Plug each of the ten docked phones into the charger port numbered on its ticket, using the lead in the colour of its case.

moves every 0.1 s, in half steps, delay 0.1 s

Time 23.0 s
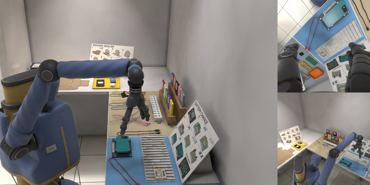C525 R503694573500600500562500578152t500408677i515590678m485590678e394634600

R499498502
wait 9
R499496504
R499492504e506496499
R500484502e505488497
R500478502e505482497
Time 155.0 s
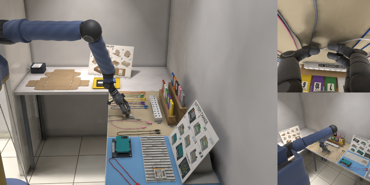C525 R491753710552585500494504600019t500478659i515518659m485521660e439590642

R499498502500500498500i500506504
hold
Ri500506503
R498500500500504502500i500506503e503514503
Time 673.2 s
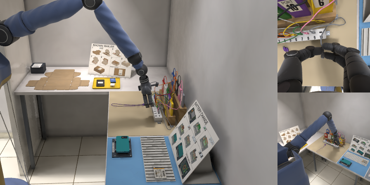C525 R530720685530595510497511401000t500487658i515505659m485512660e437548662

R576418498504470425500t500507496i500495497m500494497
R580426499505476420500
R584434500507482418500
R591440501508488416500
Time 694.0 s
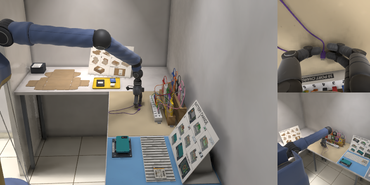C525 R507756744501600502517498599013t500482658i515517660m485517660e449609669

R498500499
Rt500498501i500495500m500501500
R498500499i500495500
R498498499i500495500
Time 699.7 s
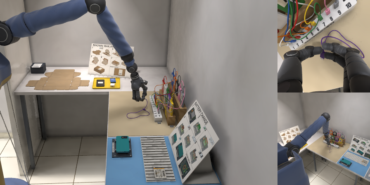C525 R516731722532594512454526415000t500485661i515504659m485512659e441557671

R507498468486454468500
R508496467486456466500
R510496465485460464500
R507498461484462461500
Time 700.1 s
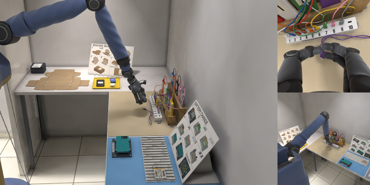C525 R519731716546587515488524404000t500485661i515504659m485512659e440554675

R509498461486466458500
R510500458485470454500
R512500456486474450500
R511502454489478447500
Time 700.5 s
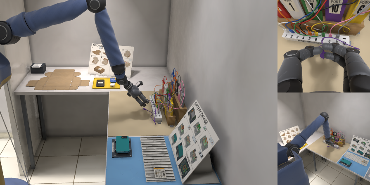C525 R523730708568570522523508403000t500485661i515503658m485512659e441558678

R513502452494484448500
R515502453497488447500
R518502455500494449500
R522504456505498453500
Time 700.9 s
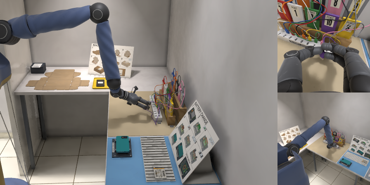C525 R527730699586543529536490407000t500485661i515501657m485512659e446575677

R527504460508498455500
R543508467507498461500
R562512477508500467500
R564512491507500478500
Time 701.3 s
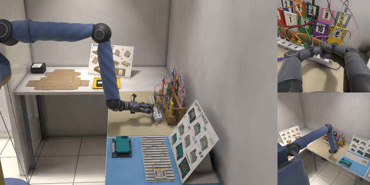C525 R534731691594515530533482407000t500485661i515501657m485512659e449602667

R550512502
R529504507
hold
hold
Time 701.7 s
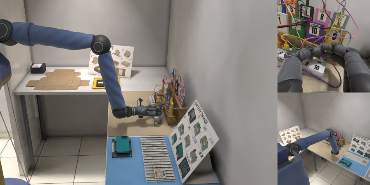C525 R546733690595505530531482407000t500485661i515501657m485512659e448614661

hold
hold
hold
hold
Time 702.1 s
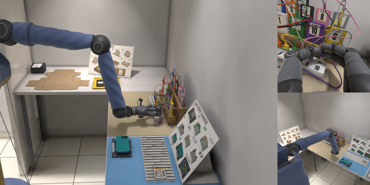C525 R546734690595505530531482407000t500485661i515501657m485512659e448614661

R497496503
hold
R496496501
hold
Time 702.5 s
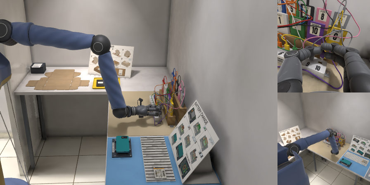C525 R546734691595506530531482407000t500485661i515501657m485512659e448614661

hold
hold
hold
hold
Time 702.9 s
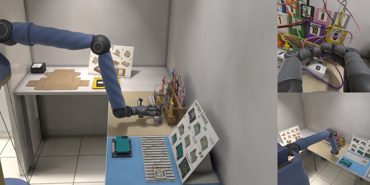C525 R546734691595506530531482407000t500485661i515501657m485512659e448614661

hold
hold
hold
hold
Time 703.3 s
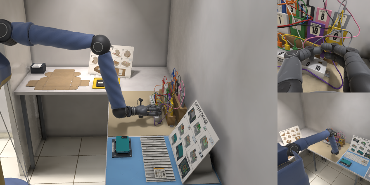C525 R546734691595506530531482407000t500485661i515501657m485512659e448614661

hold
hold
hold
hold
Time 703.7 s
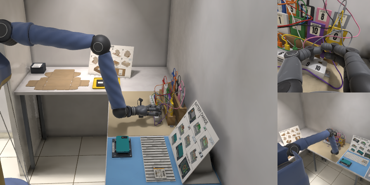C525 R546734691595506530531482407000t500485661i515501657m485512659e448614661

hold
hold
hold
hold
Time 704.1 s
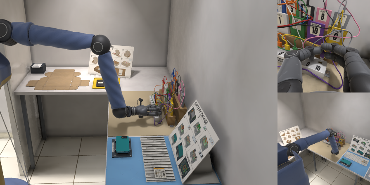C525 R546734691595506530531482407000t500485661i515501657m485512659e448614661

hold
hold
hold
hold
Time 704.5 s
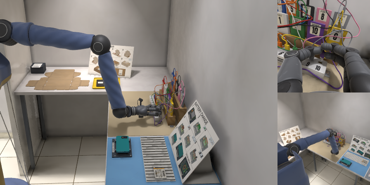C525 R546734691595506530531482407000t500485661i515501657m485512659e448614661

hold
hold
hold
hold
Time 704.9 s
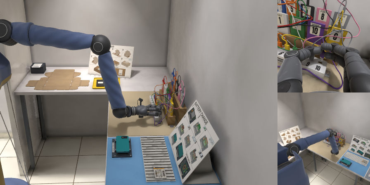C525 R546734691595506530531482407000t500485661i515501657m485512659e448614661

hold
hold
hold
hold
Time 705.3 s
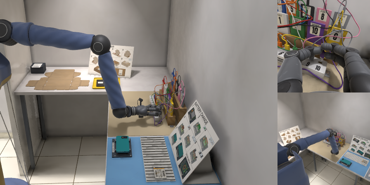C525 R546734691595506530531482407000t500485661i515501657m485512659e448614661

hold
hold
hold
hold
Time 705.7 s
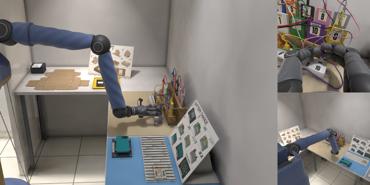C525 R546734691595506530531482407000t500485661i515501657m485512659e448614661

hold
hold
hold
R498498499499484502500
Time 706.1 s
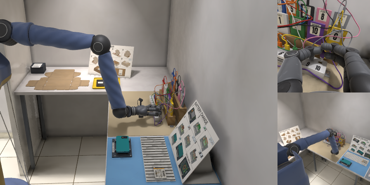C525 R546734691595506530531482407000t500485661i515501657m485512659e448614661

R497498497499470506500
R496498493500466508500
R497496495499466506500
R497498497499466506500
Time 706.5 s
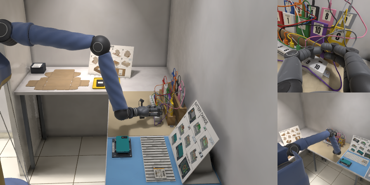C525 R546734691588509546547484413000t500485661i515501657m485512659e448615660

R497498497499466506500
R497496497499478504500
hold
hold
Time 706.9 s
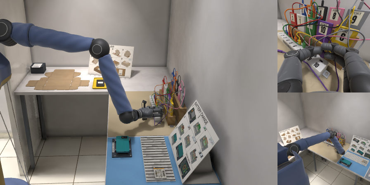C525 R545735691576514564565486425000t500485661i515501657m485512659e447619657

hold
hold
hold
R498496499
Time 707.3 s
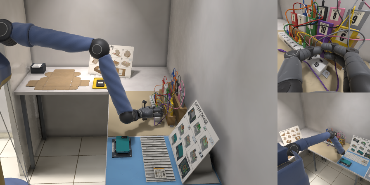C525 R545734691576514564565486426000t500485661i515501657m485512659e447619657

R498494499
hold
hold
hold
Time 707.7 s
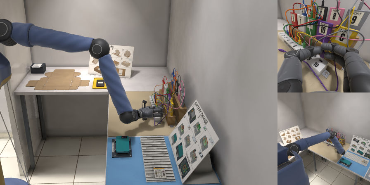C525 R545734691576514564565486426000t500485661i515501657m485512659e447619657

hold
hold
hold
hold
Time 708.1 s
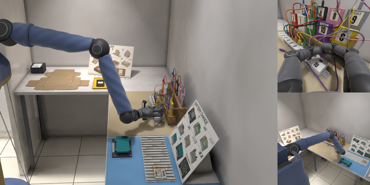C525 R545734691576514564565486426000t500485661i515501657m485512659e447619657

hold
hold
R496500499502498500500
R495506497504494499500
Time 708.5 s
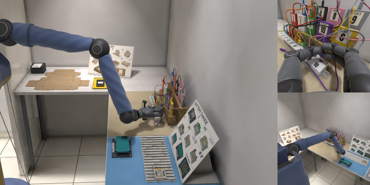C525 R545734691576514564565486426000t500485661i515501657m485512659e447619657

R495508497
R495506497502496500500
R496504499
R498504500
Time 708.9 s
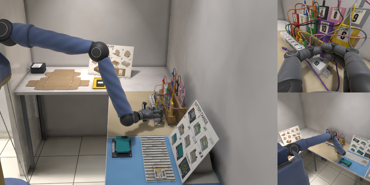C525 R545736690574512567568487428000t500485661i515501657m485512659e446623654

R499502502
R498504500
R496506499
R495510497
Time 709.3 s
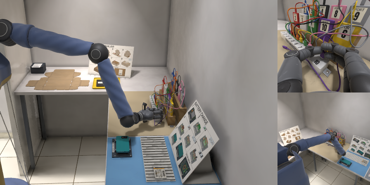C525 R545737691573512567568487428000t500485661i515501657m485513660e446625654

R495512497
R495512497
R495514497
R495516497
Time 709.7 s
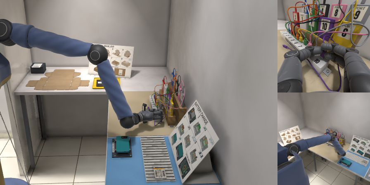C525 R545739691573511567568487428000t500485661i515501657m485513660e446627653

R495514497
R496512499
R496512499
hold
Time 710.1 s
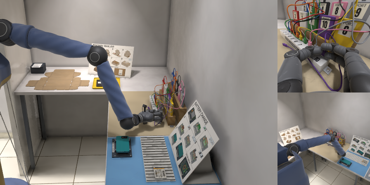C525 R545741691573512567568487428000t500486661i515501657m485514660e445629652

hold
R498496500500500500500
hold
hold
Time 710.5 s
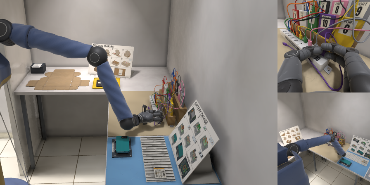C525 R545741691573512567568487428000t500485661i515501657m485513660e445629652

hold
hold
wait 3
Rt500510493i500499500m500491497
R496498499t500507495i500502501m500494498
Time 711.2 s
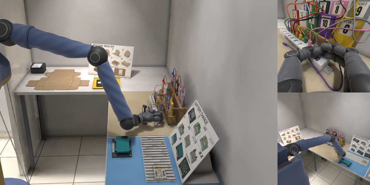C525 R545741691573512567568487428000t500485661i515501657m485513660e445629652

R496502499t500495497i500513503m500505500
R495504497t500484499i500528504m500513500
Rt500481498i500526503m500519500
Rt500485500i500521501
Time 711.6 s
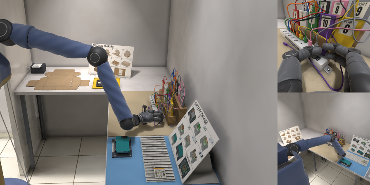C525 R545742691573512567568487428012t500480659i515512659m485518660e445629652

Ri500512500m500513500
Ri500506500m500505500
R496494501m500501500
hold
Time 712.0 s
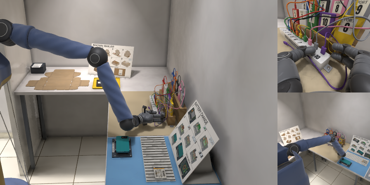C525 R545742690573512567568487428046t500465659i515533660m485535660e445630651

hold
hold
hold
R490496494
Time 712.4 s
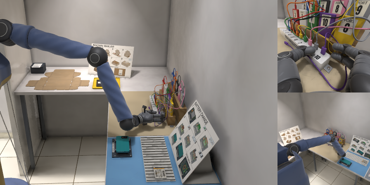C525 R545742690573512567568487428046t500465659i515533660m485534660e445630652

R480494486
R469490475
R457486465
R455480468493504506500
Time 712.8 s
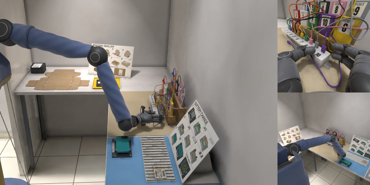C525 R542742687573512567568487428046t500465659i515533660m485534660e445628651

R462470480487510513500
R465460492482512519500
R466460494479512524500
R468460495479512524500
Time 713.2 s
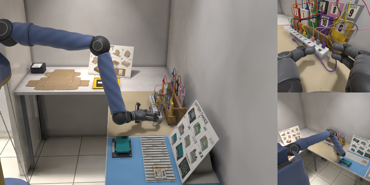C525 R533737681576524561564486425046t500465659i515533660m485534660e448612660

R472462503478514526500e498376568
R477462514478516528500e488364561
R478458518478520530500e478354555
R477456516477520532500e470358546
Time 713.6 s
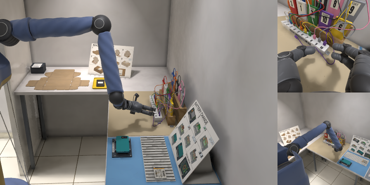C525 R527730682575546547559485421046t500465659i515533660m485534660e448585676

R478458518477520532500
R482466529477524532500e464394571
R488480550480528536500e464418589
R491486566480532538500e466436580
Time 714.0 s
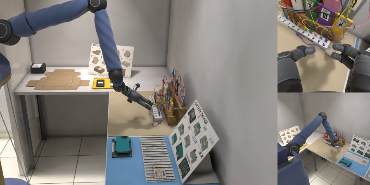C525 R523723686569567528550484415046t500465659i515533660m485534660e440557688

R493488574480536538500e470454563
R496486592486546534500e479474550
R494486611493558531500e490496544
R492482621501558520500
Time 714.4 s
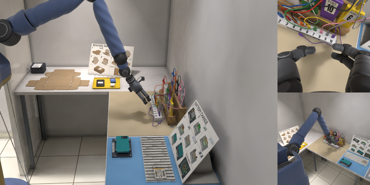C525 R521722701553585503530485406046t500465659i515533660m485534660e433545702

R494482621509550510500
R494484604507530502500e514530505
R496486583502512501500
R497490548
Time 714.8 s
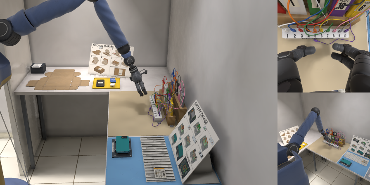C525 R519720726543589490497490401046t500465659i515533660m485534660e433546706

R496494517
hold
hold
hold
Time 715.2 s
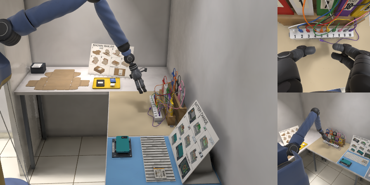C525 R519719733543590489496490401046t500465659i515533660m485534660e433547707

hold
R500496498
R499496496
hold
